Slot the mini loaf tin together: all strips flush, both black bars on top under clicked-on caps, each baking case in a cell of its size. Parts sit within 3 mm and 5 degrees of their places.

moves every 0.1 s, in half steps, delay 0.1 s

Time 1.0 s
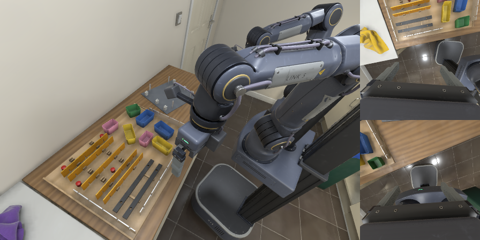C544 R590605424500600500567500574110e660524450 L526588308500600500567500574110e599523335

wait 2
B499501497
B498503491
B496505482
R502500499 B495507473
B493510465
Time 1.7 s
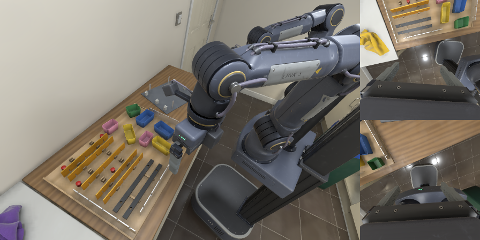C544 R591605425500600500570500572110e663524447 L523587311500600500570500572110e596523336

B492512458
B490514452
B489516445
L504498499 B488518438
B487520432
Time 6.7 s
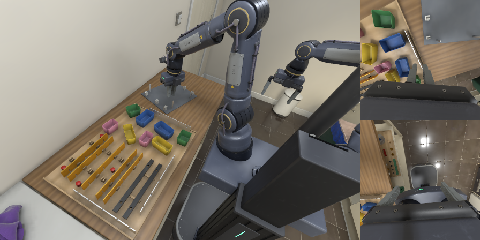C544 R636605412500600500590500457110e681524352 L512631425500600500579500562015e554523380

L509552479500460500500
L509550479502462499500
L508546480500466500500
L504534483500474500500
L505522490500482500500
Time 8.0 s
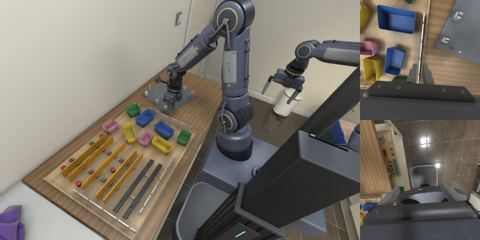C544 R636605412500600500590500457110e681524352 L515648419500600500545500589015e548526388

hold
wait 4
L501508497
L499522498
L497540499500498500500
L496556500
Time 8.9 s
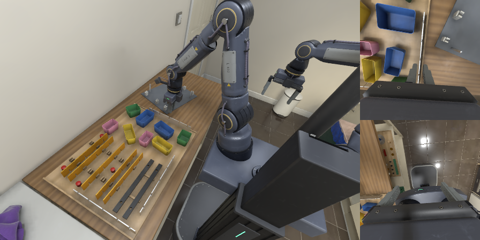C544 R636605412500600500590500457110e681524352 L515650419500600500545500589015e547526389

L497560499
L499554498
L501538497503500501500
L501526497
L501512497
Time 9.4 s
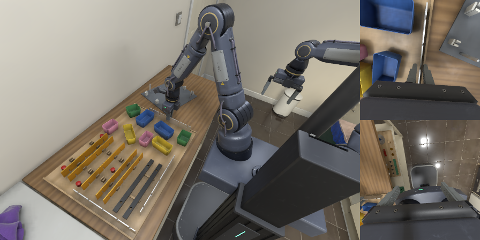C544 R636605412500600500590500457110e681524352 L514665419500600500544500590015e538534401

hold
hold
L502498499500500500484
hold
hold
hold
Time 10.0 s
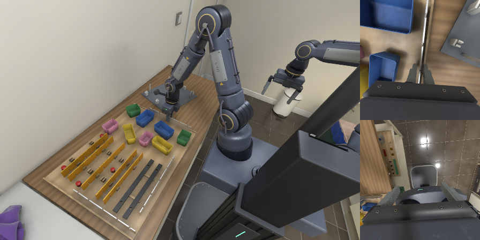C544 R636605412500600500590500457110e681524352 L514666419500600500544500590013e537534401

hold
hold
L501496497
L501484497
L501468497
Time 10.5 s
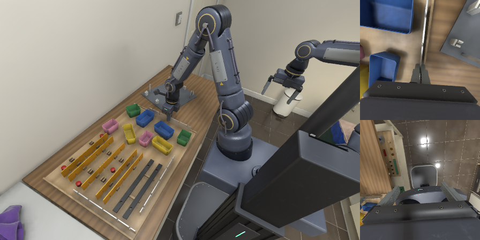C544 R636605412500600500590500457110e681524352 L514666419500600500544500590002e537534401

L499438498
L500418500500498500500
L498420511500486500500
L495442527500472500500
L490466553500462500500
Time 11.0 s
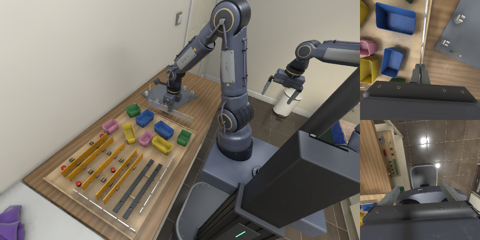C544 R636605412500600500590500457110e681524352 L514649421500600500538500592002e546527391

L485486574500462500500
L484498587500462500500
L482500590500462500500
L484502587500462500500e476528550
L484502589503462501500
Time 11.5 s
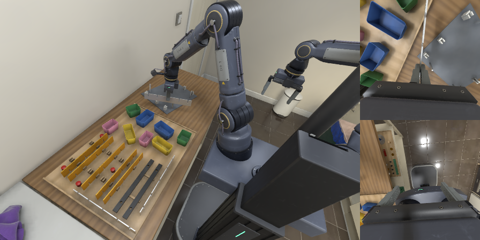C544 R636605412500600500590500457110e681524352 L509647442500600499504501600002e544530398

L482502588503462501500
L482500588502462499500
L484500587500462500500
L484502587501462502500
L484502587501462502500
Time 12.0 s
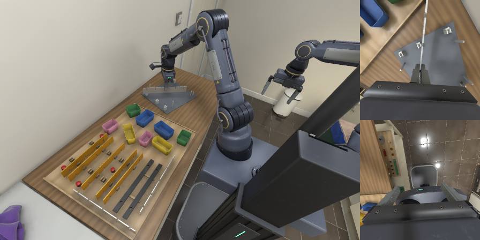C544 R636605412500600500590500457110e681524352 L504648465500600499470501595002e539539413

L482502590502462499500
L482502588502462499500
L482500584501462502500
L484500583501464502500
L486500576503468501500
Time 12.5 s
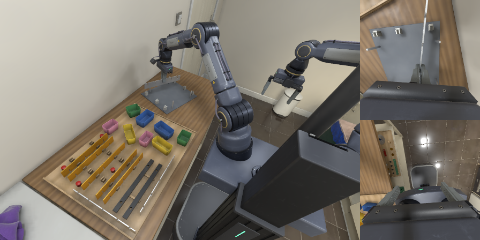C544 R636605412500600500590500457110e681524352 L499649489500600499439501579002e538553429

L489500555503476501500
L493498533503484501500
L497496514
L499496503500498500500
hold
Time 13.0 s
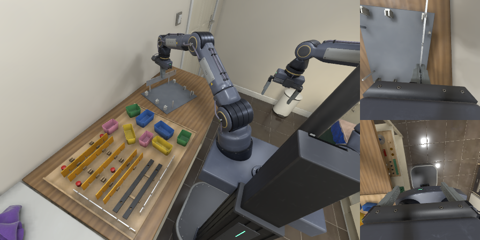C544 R636605412500600500590500457110e681524352 L497649500500600500427500568002e538564437

hold
hold
L501496497
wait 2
L501504497
L500512496
L498526494499500503500
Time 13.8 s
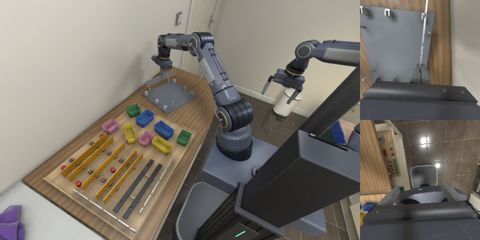C544 R636605412500600500590500457110e681524352 L497650500500600500427500568002e538565438

L498532494497500503500
L500528494
L500520496499502503500
L499516496
L501516497500500500500
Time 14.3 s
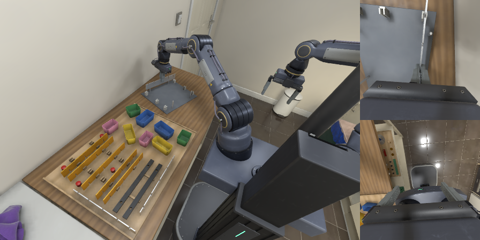C544 R636605412500600500590500457110e681524352 L497657499498600498427500569002e538569440

L501514497
L502510499
L504504500
L504500500
L504502499502500499500
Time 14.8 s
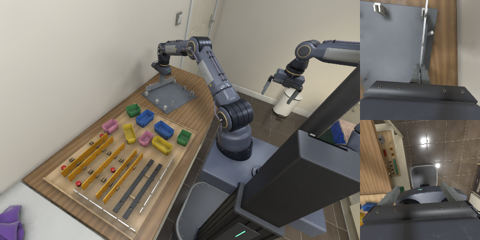C544 R636605412500600500590500457110e681524352 L497661500498600498427500569002e538570440

L501506497503500497500
L501512497503500497500
L499514498
L500514496502500499500
L500514496
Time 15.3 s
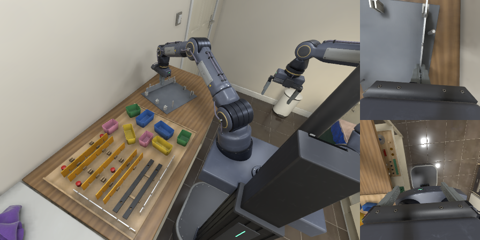C544 R636605412500600500590500457110e681524352 L497664500500600499427500569002e536572440

L500512496
L501508497
hold
hold
L502500499500500500513
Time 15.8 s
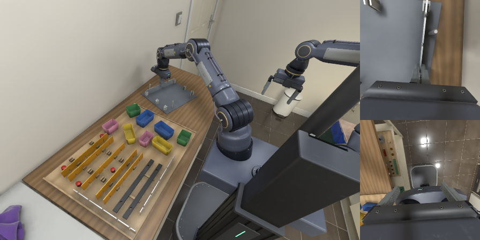C544 R636605412500600500590500457110e681524352 L497666499500600500427500569002e536573441

hold
hold
hold
L499500498
hold
L500488496
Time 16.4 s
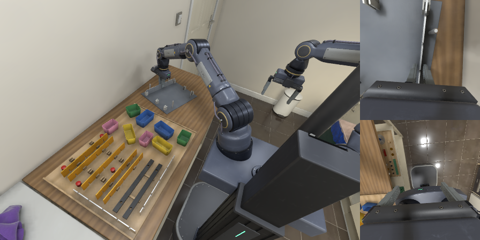C544 R636605412500600500590500457110e681524352 L497667500500600500427500569015e536573441

L501474497
L501448497
L500418496
L503412473500498500500
L505434434500494500500e504420449
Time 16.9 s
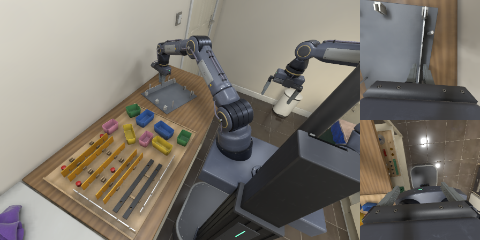C544 R636605412500600500590500457110e681524352 L497657500500600500427500569015e537568439

L507462399500494500500
L508482384500494500500
L507494382500494500500
L508498379499494498500
L509500381497494499500
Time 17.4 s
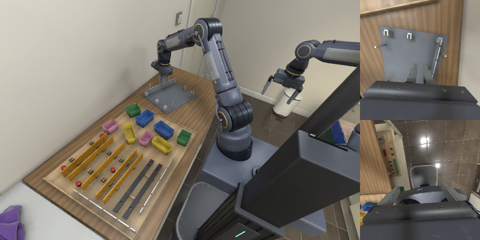C544 R636605412500600500590500457110e681524352 L498648476499600501424499565015e539547423

L508498379498494501500
L507498382500494500500
L508498384499494498500
L506500380499494498500
L507498382500496500500
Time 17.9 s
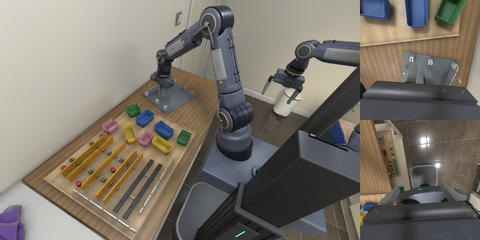C544 R636605412500600500590500457110e681524352 L501648442500600500420500560015e542533403

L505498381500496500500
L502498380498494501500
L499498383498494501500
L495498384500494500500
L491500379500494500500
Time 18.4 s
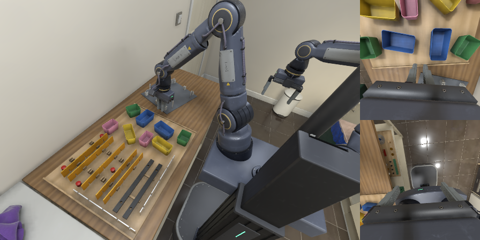C544 R636605412500600500590500457110e681524352 L501648415500600500418499557015e545528393

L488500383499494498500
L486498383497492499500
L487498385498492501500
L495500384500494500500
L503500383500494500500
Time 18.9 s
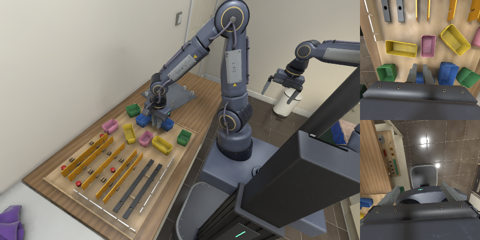C544 R636605412500600500590500457110e681524352 L498648384500600500414500551015e546527389

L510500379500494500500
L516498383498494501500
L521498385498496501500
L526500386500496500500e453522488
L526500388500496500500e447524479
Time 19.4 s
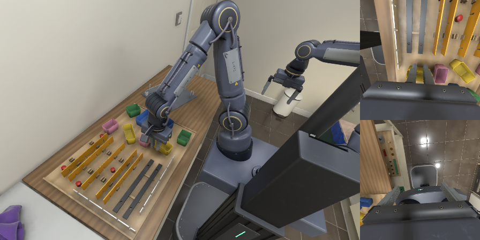C544 R636605412500600500590500457110e681524352 L501648354500600500411500546015e538531390

L528500391500496500500
L526500411500496500500
L521500437e463526486
L513498465e476518498
L506498487
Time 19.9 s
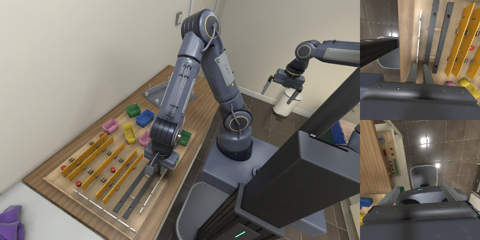C544 R636605412500600500590500457110e681524352 L507648329500600501410499543015e525538384

hold
hold
hold
hold
hold
L502500499
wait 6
L502508499
L501520497
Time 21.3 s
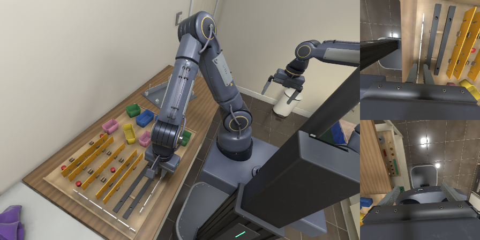C544 R636605412500600500590500457110e681524352 L508648328500600501410500543015e524539385

L501540497e464532501
L503556497e451546499
L503560497e453544494
L503552497
L501538497498500501500
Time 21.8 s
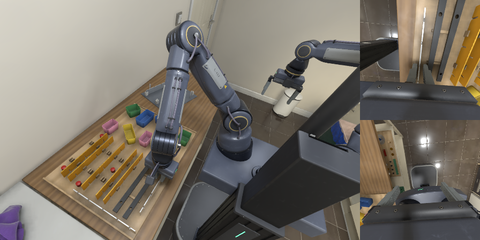C544 R636605412500600500590500457110e681524352 L508661327500600501410500543015e513549383

L502526499e480522499
L502512499
L502504499
hold
hold
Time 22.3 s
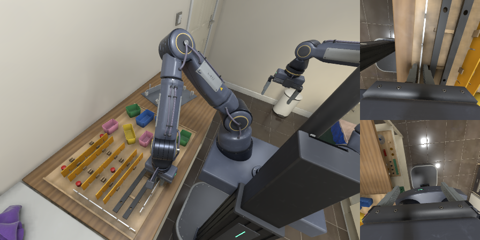C544 R636605412500600500590500457110e681524352 L508666327500600500410500543015e510552382

L502498499500500500485
hold
hold
hold
hold
hold
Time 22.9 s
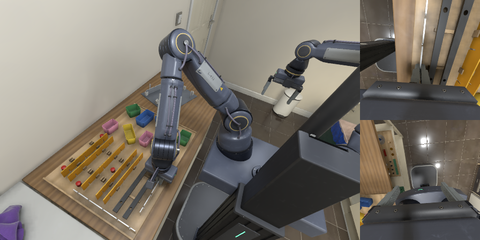C544 R636605412500600500590500457110e681524352 L508666327500600500410500543002e510552383

L502496499
L502484499
L502466499
L500436500
L500412504
L491418533502504499500
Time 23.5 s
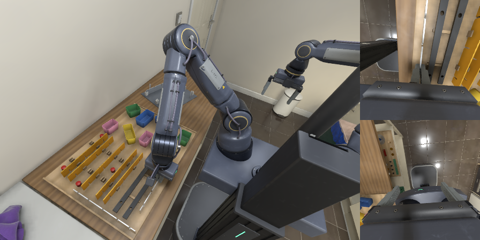C544 R636605412500600500590500457110e681524352 L508658327500600500410500543002e515547385

L480440567502506499500
L471470594500506500500
L469490606500506500500
L472498607500508500500
L474498612
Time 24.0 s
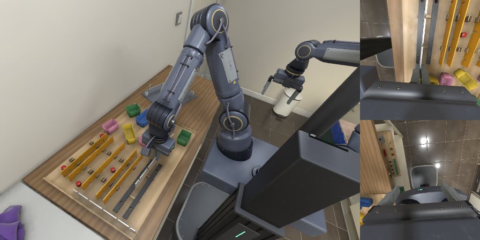C544 R636605412500600500590500457110e681524352 L502646348500600500412500548002e537532393

L481498614501506502500
L489498613503506501500
L499498611502506499500
L507498615502506499500
L515498610500506500500
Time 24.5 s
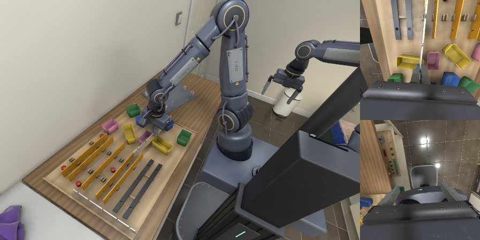C544 R636605412500600500590500457110e681524352 L498646378500600500415500553002e547526390

L522498611500506500500
L526498610503506501500
L526500610503508501500
L527500612500508500500
L524500609500506500500
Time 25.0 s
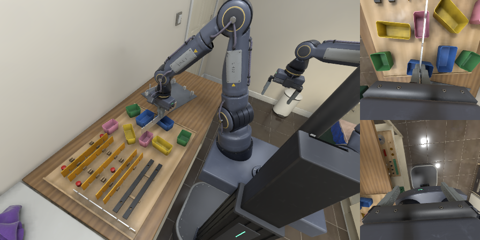C544 R636605412500600500590500457110e681524352 L503646405500600500419500558002e549526389

L523502613502506499500
L522502611502506499500
L522502611502506499500
L521502607
L522504609500504500500
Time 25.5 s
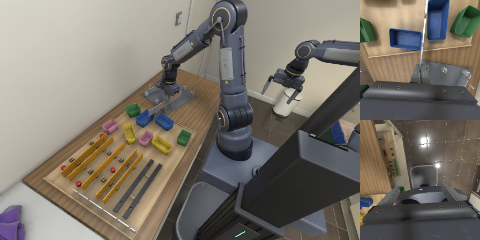C544 R636605412500600500590500457110e681524352 L508647435500600500422500563002e547529401

L521504612500506500500
L521504612503506501500
L519502608503506501500e503536561
L520502604500506500500e503540559
L517502596500506500500
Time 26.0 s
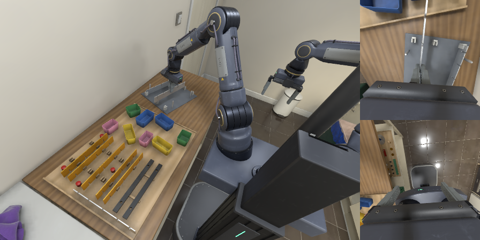C544 R636605412500600500590500457110e681524352 L513648465500600500425500566002e549537417

L512502572
L509500546
L505498519502502499500
hold
hold
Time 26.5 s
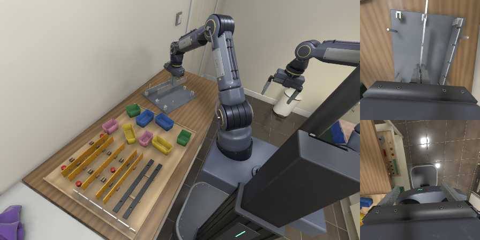C544 R636605412500600500590500457110e681524352 L516649482500600500427500569002e550545427

hold
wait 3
L500496496
hold
hold
hold
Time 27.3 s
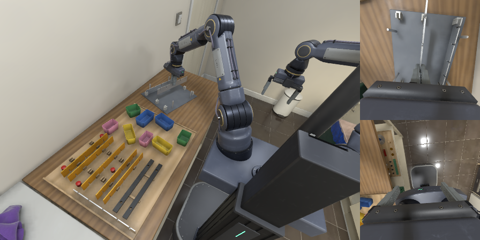C544 R636605412500600500590500457110e681524352 L516649482500600500427500569002e550545427

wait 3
L499504496
L499514496499500503500
L500526496
L500532496497500503500
L499528496
L499520496
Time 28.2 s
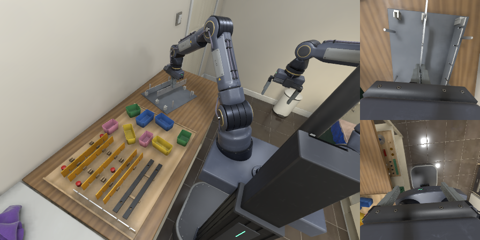C544 R636605412500600500590500457110e681524352 L516655481498600498427500569002e550548431

L500516496
L501516497
L501514497
L501510497
L502506499
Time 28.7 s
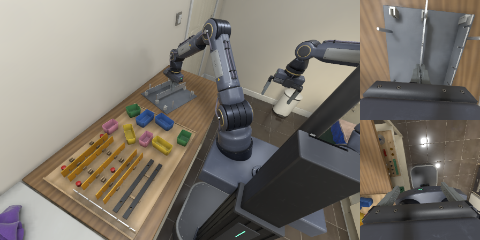C544 R636605412500600500590500457110e681524352 L515660481498600498427500569002e549550432

L505502502
L504502500502500499500
L502506499504500499500
L499510496503500497500
L500514496
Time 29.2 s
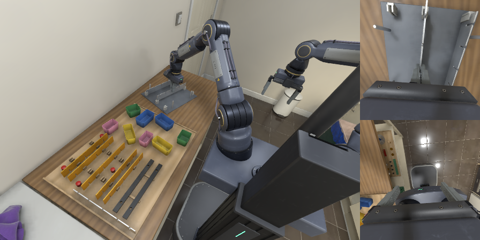C544 R636605412500600500590500457110e681524352 L516662482499600499427500569002e549551433

L501514497
L501514497
L499510496
L500508496
hold
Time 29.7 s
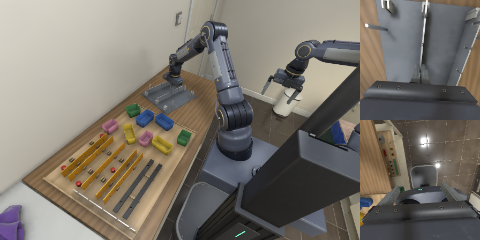C544 R636605412500600500590500457110e681524352 L516666481500600500427500569002e548553434

hold
hold
L501502497500500500513
hold
hold
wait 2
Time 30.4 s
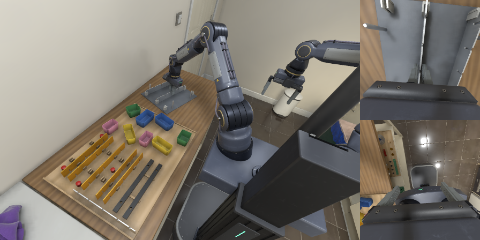C544 R636605412500600500590500457110e681524352 L516667481500600500427500569015e548553434

hold
L501488497
L501476497
L501452497
L500424496500502500500
